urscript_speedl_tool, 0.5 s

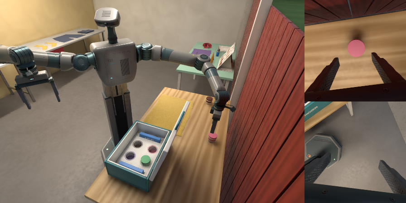R -580 517 730, 0 100 0, -89 0 -45, 128. L 420 842 870, -1 100 1, -40 0 -92, 86. Base. Camera 974, -1 58 82, 100 1 0

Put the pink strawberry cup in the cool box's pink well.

speedl(in_tool([0.000, 0.000, 0.000, 0.00, 0.00, 0.00]), a=5) # right
rq_move(0) # right
speedl(in_tool([0.003, -0.001, 0.037, 0.00, 0.00, 0.00]), a=5) # left
rq_move(83) # left
set_base([0.000, 0.000, 0.000])
